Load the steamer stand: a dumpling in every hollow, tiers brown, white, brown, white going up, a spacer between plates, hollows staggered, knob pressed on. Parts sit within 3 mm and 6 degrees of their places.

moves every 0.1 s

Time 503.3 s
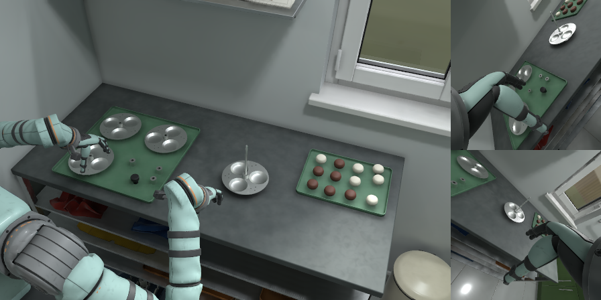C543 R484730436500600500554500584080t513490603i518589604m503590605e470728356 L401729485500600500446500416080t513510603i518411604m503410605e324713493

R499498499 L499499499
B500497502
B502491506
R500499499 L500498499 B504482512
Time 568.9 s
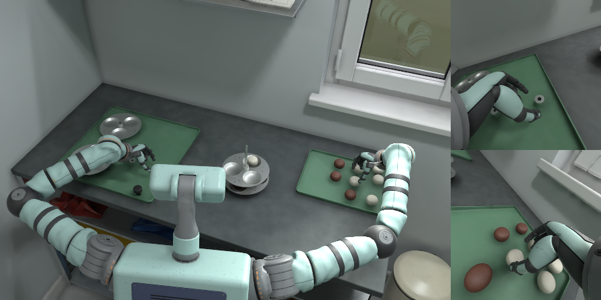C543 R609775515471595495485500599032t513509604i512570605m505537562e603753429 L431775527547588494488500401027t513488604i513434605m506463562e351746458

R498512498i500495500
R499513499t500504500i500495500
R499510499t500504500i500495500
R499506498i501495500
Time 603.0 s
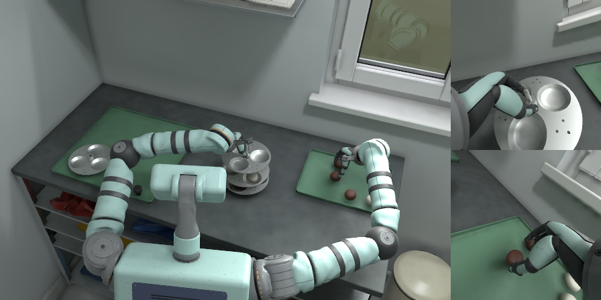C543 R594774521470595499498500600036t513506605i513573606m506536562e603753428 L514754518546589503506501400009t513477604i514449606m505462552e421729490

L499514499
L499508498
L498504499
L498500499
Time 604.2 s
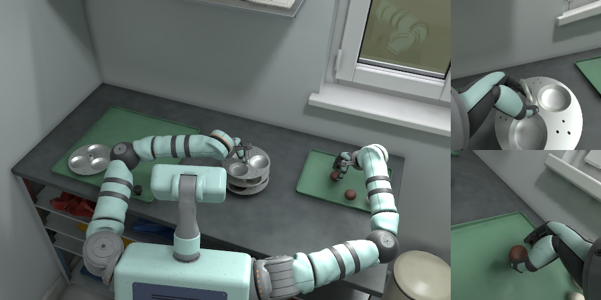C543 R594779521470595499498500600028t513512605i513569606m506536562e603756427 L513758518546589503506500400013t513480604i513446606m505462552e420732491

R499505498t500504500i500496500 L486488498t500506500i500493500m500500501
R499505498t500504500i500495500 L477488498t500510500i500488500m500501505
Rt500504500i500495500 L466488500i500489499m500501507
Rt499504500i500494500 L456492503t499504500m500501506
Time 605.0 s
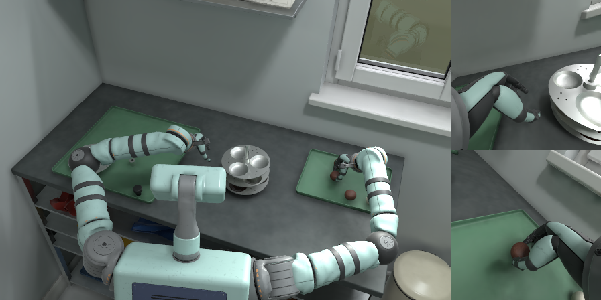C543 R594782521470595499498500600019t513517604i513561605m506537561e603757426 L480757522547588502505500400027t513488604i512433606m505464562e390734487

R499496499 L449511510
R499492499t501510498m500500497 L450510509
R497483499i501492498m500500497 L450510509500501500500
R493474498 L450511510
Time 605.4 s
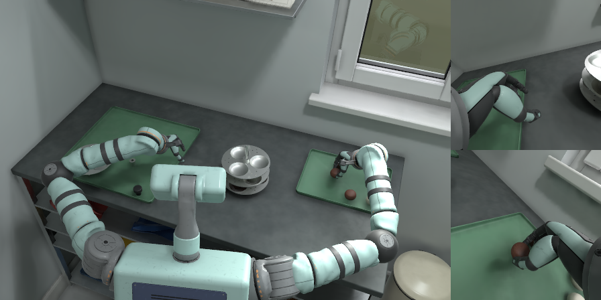C543 R593777521470595499498500600017t513518604i513560605m506537557e603755427 L458762526547588502504500400027t513488604i512433606m505464562e371739478

R481468497500503499500m500500497 L449511510
R468467497500506500500 L450510509
R457472497501507500500 L450510509500501499500
R451478497501508500500m500500498 L450511510
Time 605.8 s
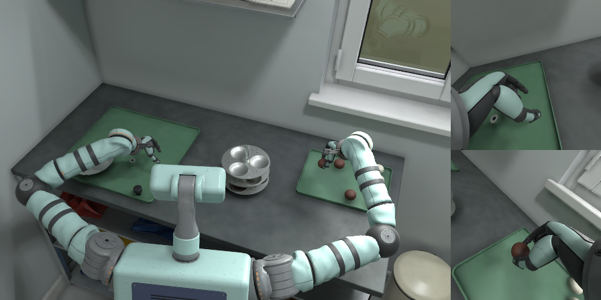C543 R578765520471596503507500600017t513519604i513560605m506537555e603749427 L435767530548588502503500400027t513488604i512433606m505464562e356742464

R450481496500508500500 L450511510
R450482496500508501500 L451510510
R450481497500508501500m500501499 L454509509500501500500
R450481497500508501500 L458508508
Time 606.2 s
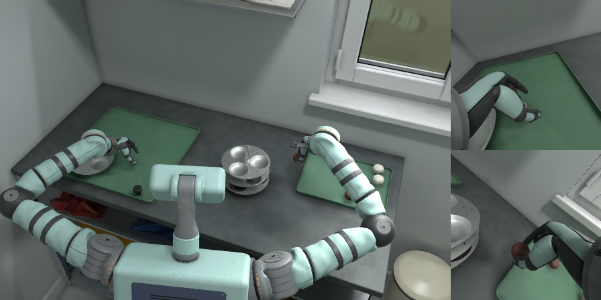C543 R556757519472596506520500598016t513519604i513559605m506537553e600746433 L414772534548588501502500400027t513488604i512433606m505464562e349740452

R449481497500508501500 L467507506
R450483496500509501500 L477504504
R452488496500508501500 L488501502
R456493497500507501500
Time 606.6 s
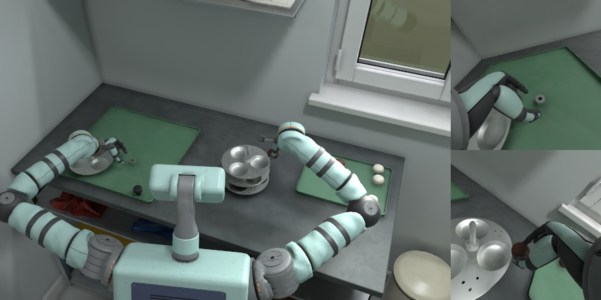C543 R534751517472596510532500595016t513519604i513559605m506538553e593741446 L406775536548588501502500400027t513488604i512433606m505464562e347739448

R466499498500506501500
R477504498500504500500
R489503498
R497500498500500501500
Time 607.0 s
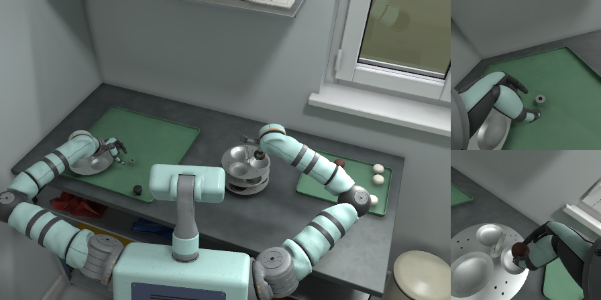C543 R525753517473596511537500593016t513520604i513559605m506538553e588738452 L406775536548588501502500400027t513488604i512433606m505464562e347739448

L500498498
hold
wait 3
L501498499
R502499499 L502498499
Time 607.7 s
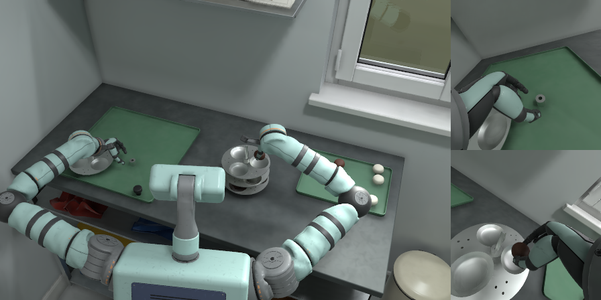C543 R525753517472596511537500593016t513520604i513559605m506538553e588739452 L406775536548588501502500400027t513488604i512433606m505464562e347739448

L502498499
hold
hold
R500503498t501506499i500493499
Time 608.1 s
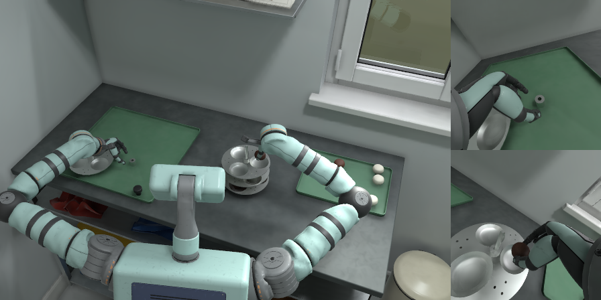C543 R526753517472596511537500593016t513520604i513559605m506538553e588739452 L406775536548588501502500400027t513488604i512433606m505464562e347739448

R500508497t501505499i500494499
R500510497i500495499
R500509498m500500501
R500507498
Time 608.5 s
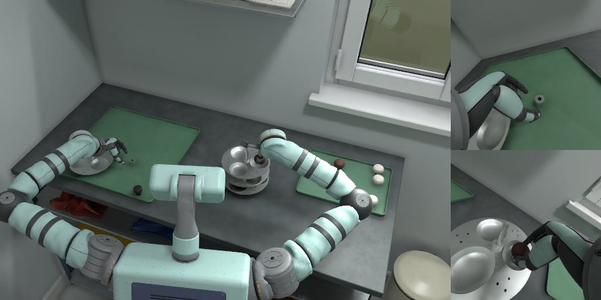C543 R526758516472596511537500593016t514519604i512559605m506538553e589741451 L406775536548588501502500400027t513488604i512433606m505464562e347739448

R500504499t500504500i501496500
Rm500500501
Rt500505499i501495499
Rt500506499i500494499
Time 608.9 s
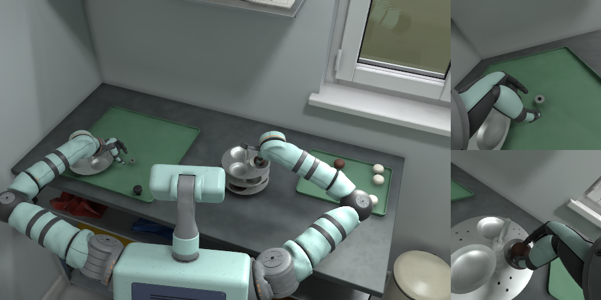C543 R526759516472596511537500593017t514519604i513560605m506538554e589742451 L406775536548588501502500400027t513488604i512433606m505464562e347739448

hold
Rt500504499i500496499m500500501
R500499499t500501500i501499500m500500501
Rt500499500i501500500m500500499
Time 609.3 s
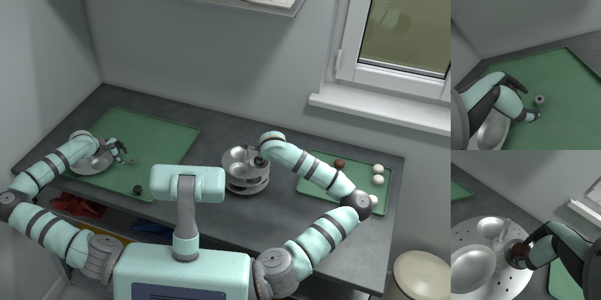C543 R526759516472596511537500593017t513519604i512560605m506538555e589742451 L406775536548588501502500400027t513488604i512433606m505464562e347739448

Rt500499500i500501500m500500499
R500496498t500498500i500502500
R500490498t500497500i500503500
R502484499t500494500i500506500m500500501
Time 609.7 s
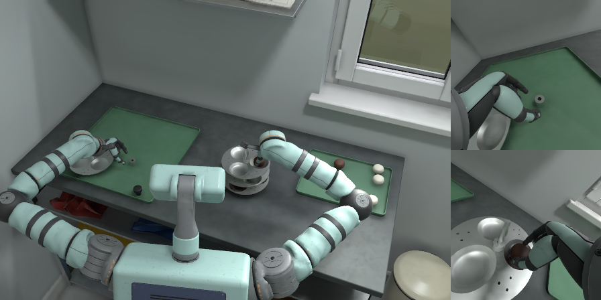C543 R525758516472596511537500593020t513517604i512562605m506538554e589741452 L406775536548588501502500400027t513488604i512433606m505464562e347739448

R509480500t500489500i500510500m500499504
R518480500500501499500i500509500m500499506
R532490504499504497500m500499506
R544503509498507496500
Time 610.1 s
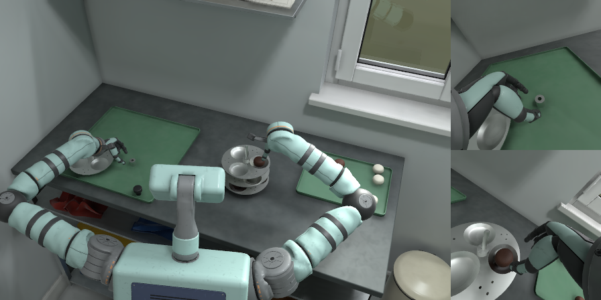C543 R534751518475596511539500592035t513507604i512572605m506536560e591738449 L406775536548588501502500400027t513488604i512433606m505464562e347739448

R549512511497508495500m500500502
R550515512497508495500
R550516512497508495500
R550516512497508494500m500500501e503513499
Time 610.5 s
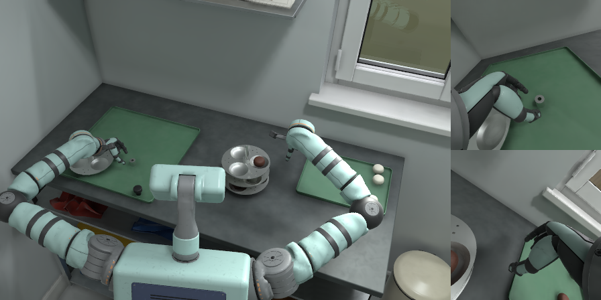C543 R556758524482598508550502587036t513506604i512572605m506536562e595741443 L406775536548588501502500400027t513488604i512433606m505464562e347739448

R550516513497508494500e501512502
R550517513497508494500
R549516512497508494500
R549516512497508494500
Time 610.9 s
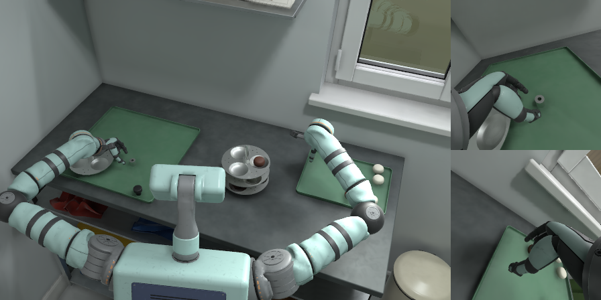C543 R578766530491600504560502580036t513506604i512572605m506536562e596745443 L406775536548588501502500400027t513488604i512433606m505464562e347739448

R547516513497508494500
R543514512497508495500
R533511509498506496500
R523507505499504496500
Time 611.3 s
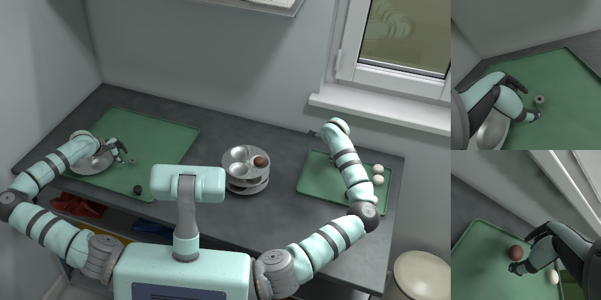C543 R597772535498600500568501573036t513506604i512572605m506536562e594748446 L406775536548588501502500400027t513488604i512433606m505464562e347739448

R512503502
hold
hold
hold
hold
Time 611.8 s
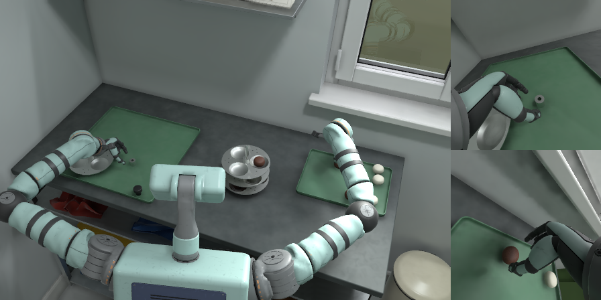C543 R600774536500600500569500572036t513506604i512572605m506536562e593749447 L406775536548588501502500400027t513488604i512433606m505464562e347739448

hold
hold
R499498499
hold
R499498499
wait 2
R500504499t499503500i500497500
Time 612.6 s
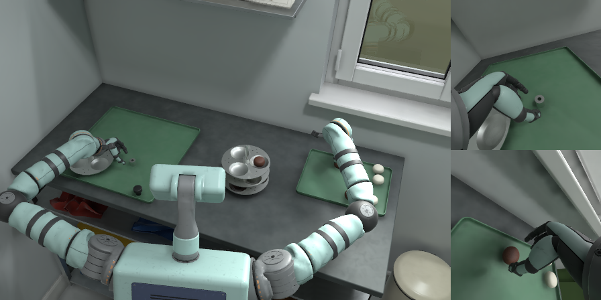C543 R600774537501600500569500572036t513506604i512572605m506536562e593749447 L406775536548588501502500400027t513488604i512433606m505464562e347739448

R500510499t499505500i500495500
R500513499t500505500i500495500
R499513499t500505500i500495500
R500510499t500504500i500495500
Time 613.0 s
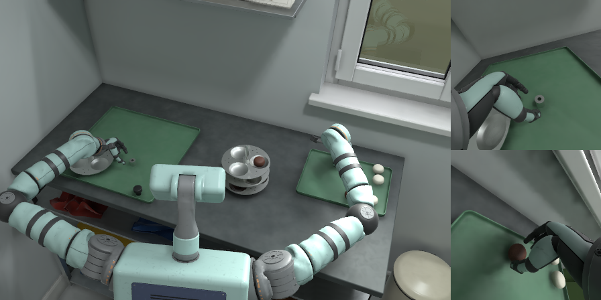C543 R600780537501600500569500572027t513511604i512566605m506536562e594751446 L406775536548588501502500400027t513488604i512433606m505464562e347739448

R500506499t500504500i500495500
Rt500504500i500495500
Rt500504500i500495500
Rt500504500i500495500
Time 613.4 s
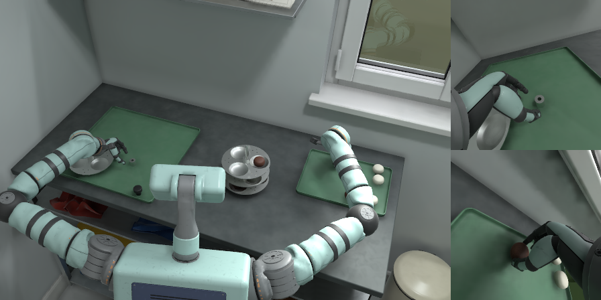C543 R600781537501600500569500572021t513515604i512561606m506536562e594752446 L406775536548588501502500400027t513488604i512433606m505464562e347739448

Rt500499500i500499500
R500499499t500504499i501495499m500500499
Rt500509499i501491498m500500497
Ri501492498
Rt501509499i501492499m500500497
R500497498i501492498m500500497
R499493498
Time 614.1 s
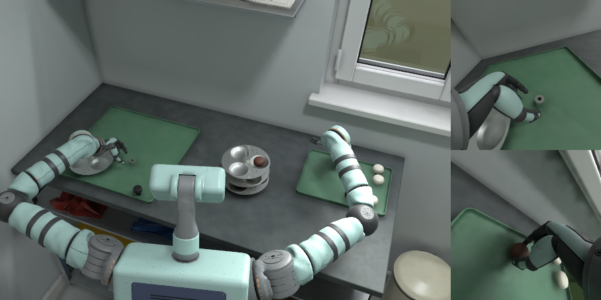C543 R600781537500600500569500572018t513517604i513559605m506536558e594752446 L406775536548588501502500400027t513488604i512433606m505464562e347739448

R498482499t501509498i501491498m500500497
R493472499
R479468498500499500500
R465469497500498500500m500500498
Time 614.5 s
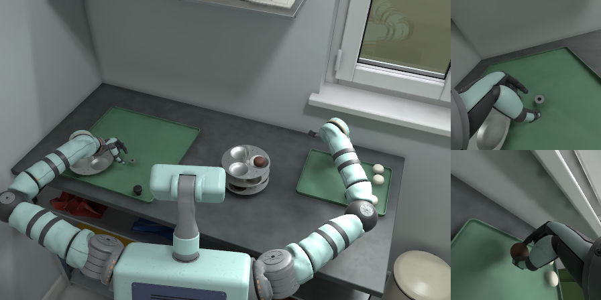C543 R596771536500600500569500572016t513518604i513558605m506536556e593748448 L406774536548588501502500400027t513488604i512433606m505464562e347739448

R455475496500497500500
R449482496500496500500
R448484497500495501500m500501499
R447484497500495501500
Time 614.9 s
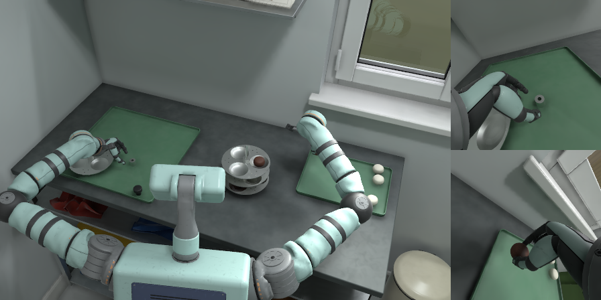C543 R574763535500600500565500576016t513518604i513557605m506537554e589744452 L406775536548588501502500400027t513488604i512433606m505464562e347739448

R448484496500496500500
R448484496500496500500
R447484496500496501500
R448484496500496501500
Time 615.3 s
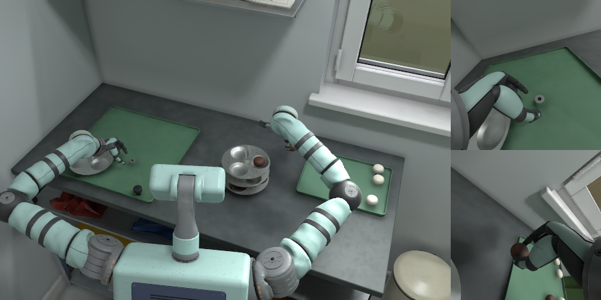C543 R551757533501600501560499580016t513519604i513557605m506537553e581739459 L406775536548588501502500400027t513488604i512433606m505464562e347739448

R448484496500495501500
R448484496500495501500
R449484496500496500500
R449485496500496500500
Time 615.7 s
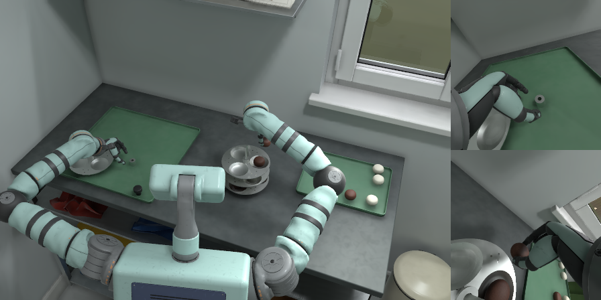C543 R528750532501600500554499584016t513519604i513557605m506537553e569731466 L406775536548588501502500400027t513488604i512433606m505464562e347739448

R452491494500496501500
R458498493500496501500
R474507492500497500500
R490514492500498500500
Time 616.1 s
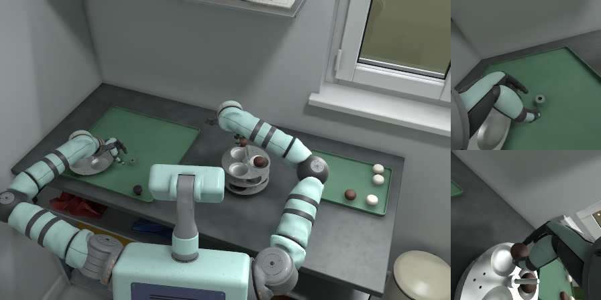C543 R510750529501600500550499587016t513519604i513557605m506537553e560727470 L406775536548588501502500400027t513488604i512433606m505464562e347739448

R499510495
R501502497
R500498498500500501500
Re499508503
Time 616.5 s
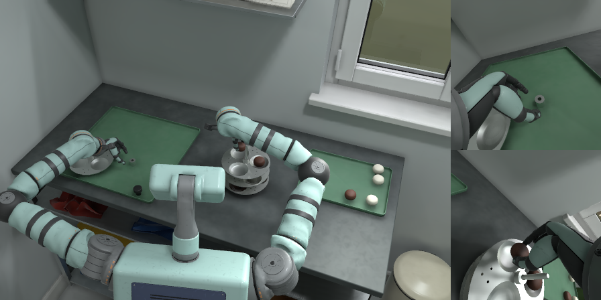C543 R509753528500600500549500587016t513519604i513557605m506537553e560728470 L406775536548588501502500400027t513488604i512433606m505464562e347739448

hold
hold
hold
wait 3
R502499498
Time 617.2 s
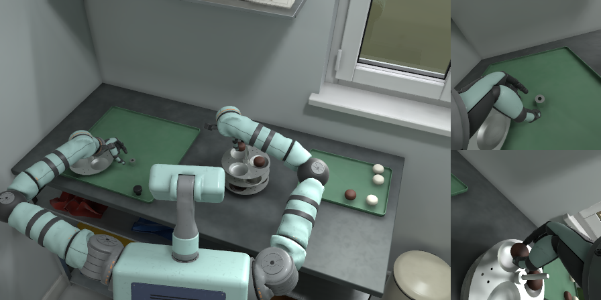C543 R509753528500600500549500587016t513519604i513557605m506537553e560729471 L406775536548588501502500400027t513488604i512433606m505464562e347739448

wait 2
R501498499
hold
R501499499
R500503498t500506499i500494499
